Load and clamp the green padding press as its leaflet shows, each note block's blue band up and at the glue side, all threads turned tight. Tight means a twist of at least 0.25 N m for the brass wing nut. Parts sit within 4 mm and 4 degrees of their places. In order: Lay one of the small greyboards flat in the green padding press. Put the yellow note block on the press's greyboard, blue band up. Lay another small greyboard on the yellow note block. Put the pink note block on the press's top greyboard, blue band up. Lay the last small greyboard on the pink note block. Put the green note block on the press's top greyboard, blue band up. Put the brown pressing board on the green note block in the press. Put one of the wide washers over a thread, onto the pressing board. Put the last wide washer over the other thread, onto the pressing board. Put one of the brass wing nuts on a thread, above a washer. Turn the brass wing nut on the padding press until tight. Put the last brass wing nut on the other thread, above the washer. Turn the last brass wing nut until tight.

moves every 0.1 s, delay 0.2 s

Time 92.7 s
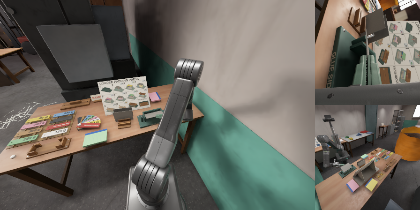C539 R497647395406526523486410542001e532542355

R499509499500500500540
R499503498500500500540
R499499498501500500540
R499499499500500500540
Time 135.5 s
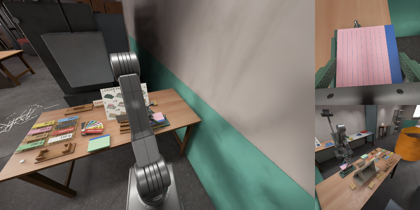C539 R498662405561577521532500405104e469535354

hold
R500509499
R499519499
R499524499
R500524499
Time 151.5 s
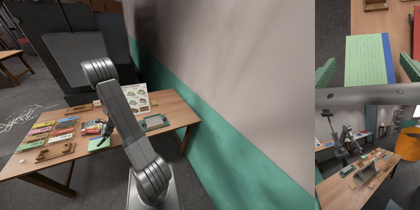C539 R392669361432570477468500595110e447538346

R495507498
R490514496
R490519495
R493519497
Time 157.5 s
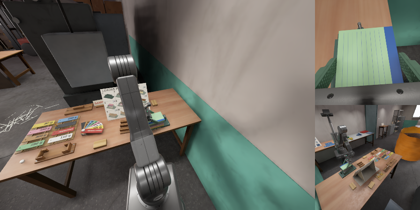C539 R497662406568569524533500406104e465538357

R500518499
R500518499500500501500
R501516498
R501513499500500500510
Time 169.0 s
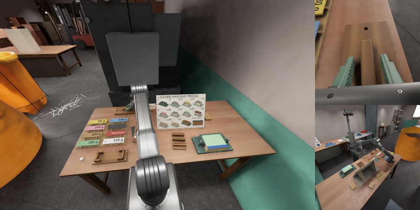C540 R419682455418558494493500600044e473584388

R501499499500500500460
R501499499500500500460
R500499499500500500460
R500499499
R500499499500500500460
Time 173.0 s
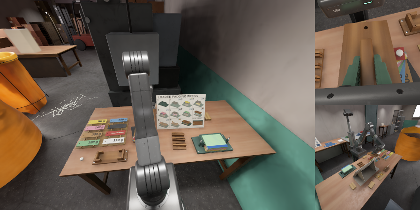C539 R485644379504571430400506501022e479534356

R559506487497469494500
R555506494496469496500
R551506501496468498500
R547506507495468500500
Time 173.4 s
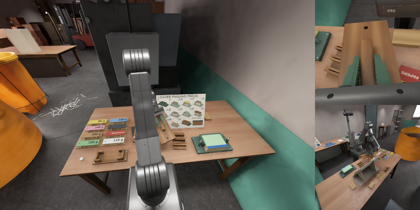C539 R511647370541567438410517460022e481532354

R544506512494469502500
R542507517494469502500
R543508521494469502500
R547508523493469502500
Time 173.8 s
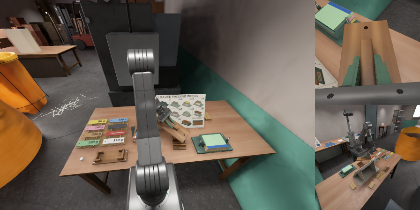C539 R531650372565563458438513423022e485532355

R553507524494470502500
R558504519495474501500
R562501511497479500500
R563498501499484499500
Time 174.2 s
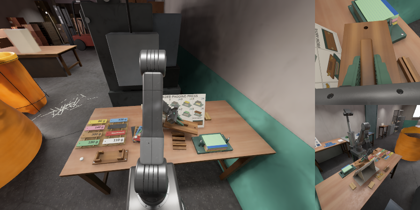C539 R552653382576562484477503403022e498533357

R562495492499488497500
R559494483500492497500
R554494478501494497500
R543495478501496497500
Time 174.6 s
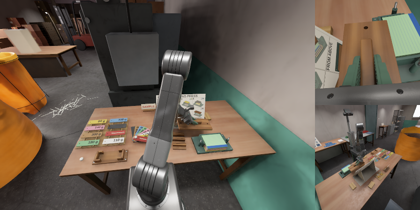C539 R578653384579561502502500400022e521533351

R529496482500497498500
R514497490
hold
hold
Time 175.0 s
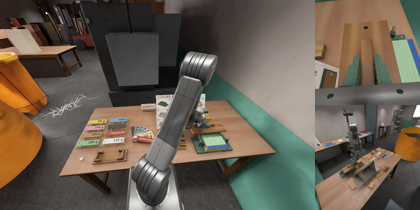C539 R597652375581558507509500400022e536533341

hold
hold
hold
hold
R498499499
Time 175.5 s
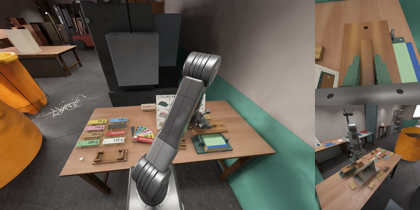C539 R598651375581558508509500400022e537533340

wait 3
R505501488
R510504477
R515507468
R516507465
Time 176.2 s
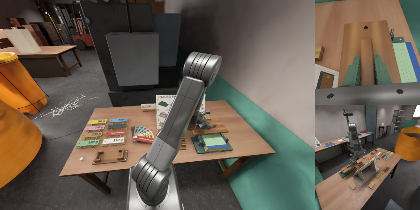C539 R599652373581558507509500400022e538533339

R514506468
R510505475
R505506486
R501506495
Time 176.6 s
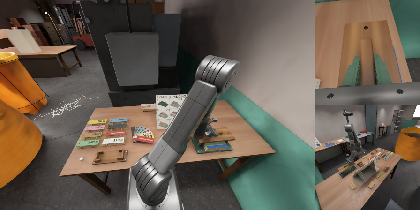C539 R605655360581558508509500400022e547534332

R499505499
R499504500
R499504499
R499505499
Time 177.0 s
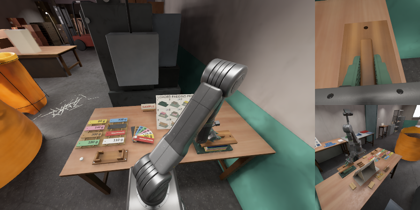C539 R607658356581558508509500400022e552536330

R499504499
hold
hold
hold
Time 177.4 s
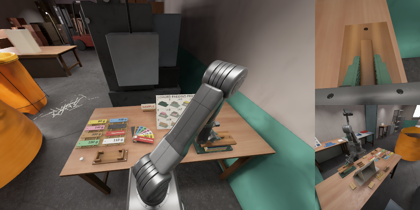C539 R607660356581559508509501400022e553537331

R497493499
R496485501
R492482510
R487485520500500499500
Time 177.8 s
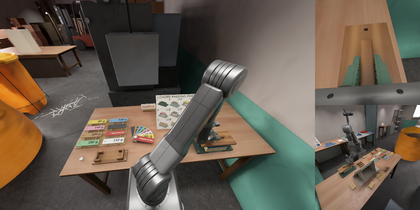C539 R607659356581558508509500400022e552537330

R480488532
R480489537
R483491533
R488493523
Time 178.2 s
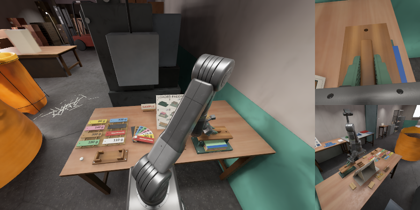C539 R602653366581558507509500400022e544533335

R493496511
hold
R499498499
hold
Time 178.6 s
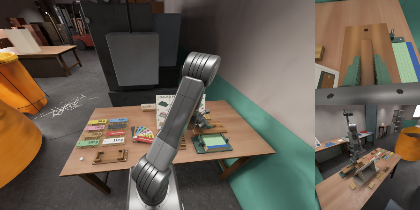C539 R598651375581558507509500400022e537533341

R500499497
R505501488500500499500
R510503477500500497500
R514505468500500497500
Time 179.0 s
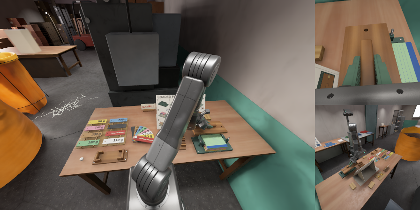C539 R598652374581558507509500400022e537533341

R516507464501500497500
R515506467501500497500
R511505474500501497500
R505504486
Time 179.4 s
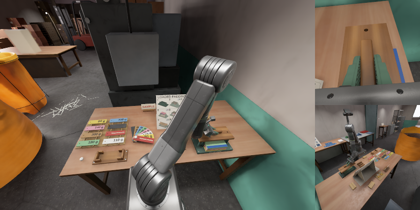C539 R604655361584554508509500400022e546535335

R501505496
R499506500
R499505500
R499505500
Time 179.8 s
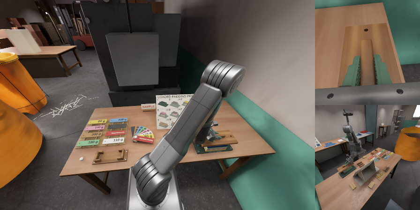C539 R607657356585552507508500400022e552537332

R499505499
R499506499
hold
hold
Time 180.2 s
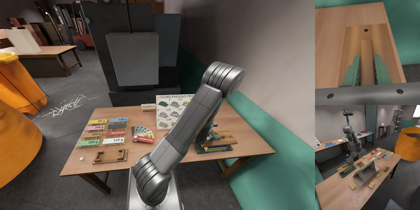C539 R607658356585552508508501400022e554539333

R498498500
R497491502
R494486510499500502500
R488486520500500502500
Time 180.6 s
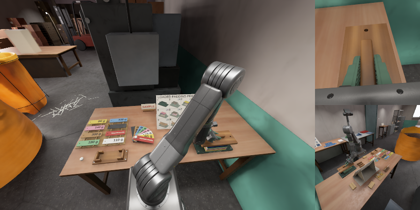C539 R607658356585552507508500400022e553539333

R483488531500500502500
R481490537500499503500
R483492532500499503500
R488494523
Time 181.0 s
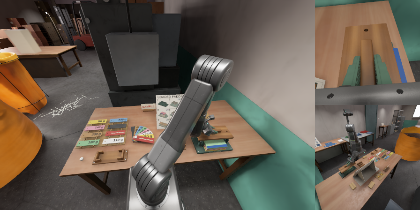C539 R602653366583555507509500400022e544534336

R493496511500500501500
hold
hold
hold
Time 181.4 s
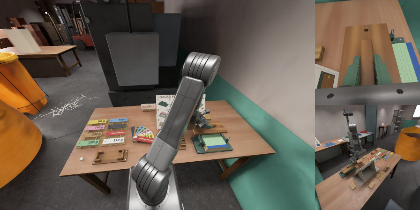C539 R598651375581558507509500400022e537533341

R504501488501500498500
R510504476501500497500
R515507467500500497500
R516507464500500497500
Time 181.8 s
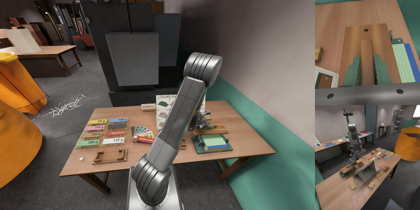C539 R599652372582556508509500400022e538533340

R514506468500500497500
R510505474500500497500
R505505486
R501505495
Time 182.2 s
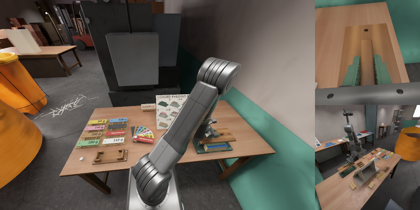C539 R606655358584553508509500400022e549535333

R499505500
R499505500
R499505500
R499505499
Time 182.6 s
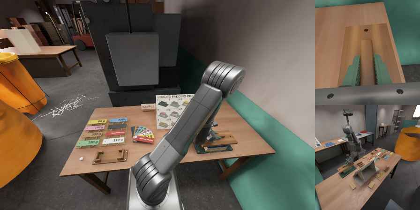C539 R607658356585552508509500400022e553538332

hold
R499501499
hold
hold
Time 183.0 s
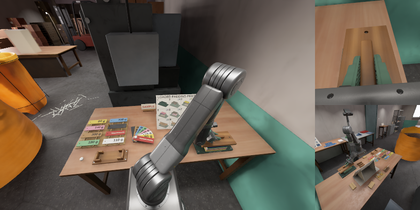C539 R607660356585552508510500400022e554540333

R499504499
R499509499
R498512499
R497513499500501500526
R498512499
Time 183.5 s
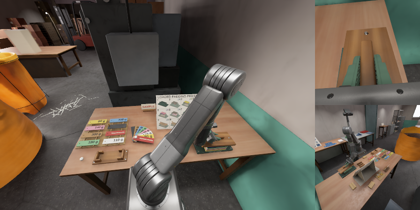C539 R607661356585552508510500400022e556541334

hold
hold
hold
hold
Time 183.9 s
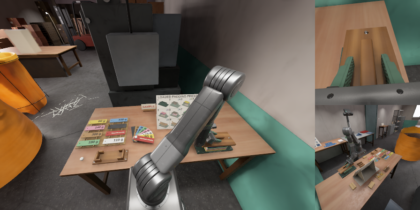C539 R608662357586550508509501400048e558543335

hold
hold
R498504498499500508500
R499499498499499513500
R499497498499499513500
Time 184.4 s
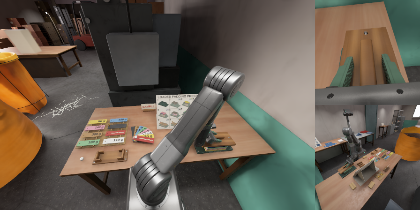C539 R608662356587549508509501400048e558543336

R498496499499500511500
R498497500499500507500
hold
hold
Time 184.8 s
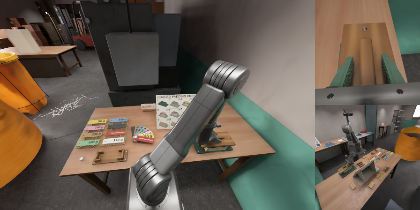C539 R607661356577563508509501400048e553536329

R499499500500500500460
R499499500500500500460
R499500500500500499460
R499500499500500499460
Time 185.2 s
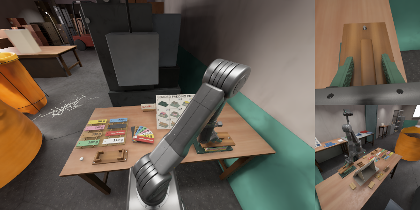C539 R607661356575565508509501400048e552535328

R499500499500500500500
hold
hold
hold
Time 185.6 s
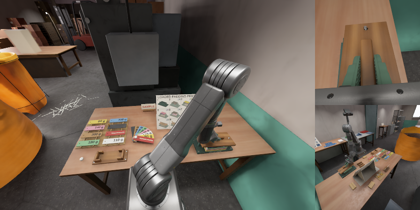C539 R607661356576565508510501400022e552535328

R499498499499501500500
R499497500
R499497500499501499500
R499498499
R499500499500501498500
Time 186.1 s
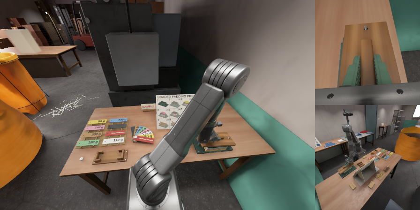C539 R607661356575565507509500400022e552535328

R499500499500501497500
R498501499500501497500
R498502499501501496500
hold
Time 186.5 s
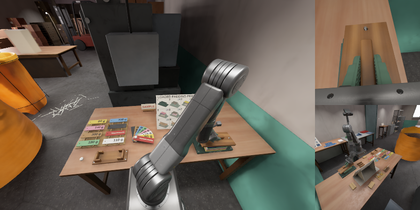C539 R607661356577563507509500400022e552536330

hold
hold
R499501498500500498500
R499502498500500496500
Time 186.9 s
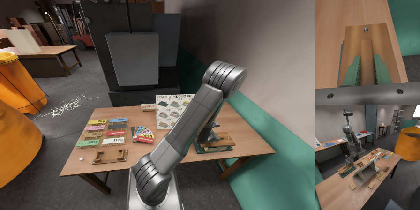C539 R607662356580560507509500400022e553538331

R498503498500500496500
R498503498500500496500
R498503498500500496500
R499503498499500497526
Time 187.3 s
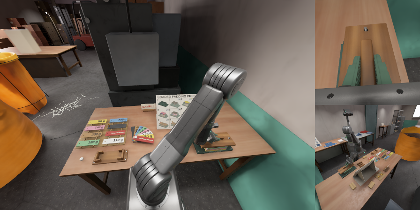C539 R607663356582557508509501400022e555540333

R499502498499500498500
hold
hold
hold
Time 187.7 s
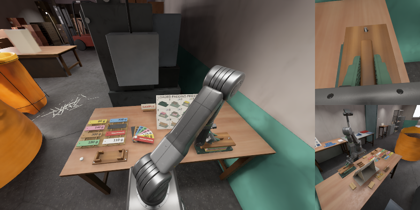C539 R607664356584553508509500400022e557543335

hold
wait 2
R499499500
hold
R499499501
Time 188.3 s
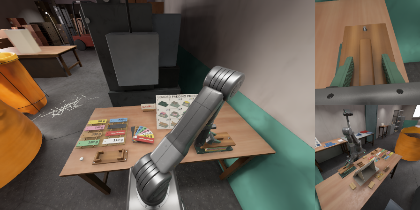C539 R606664356585553507509500400048e557543335

hold
hold
hold
R498486499
R495474501500500501500
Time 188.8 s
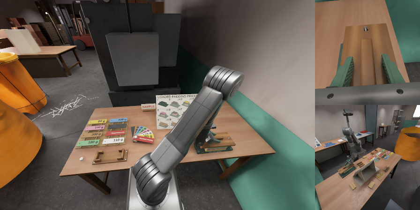C539 R606664356585553507509500400048e557543335

R480473508498499506500
R464481516496499511484
R451491520495498516500
R447499520494498519500
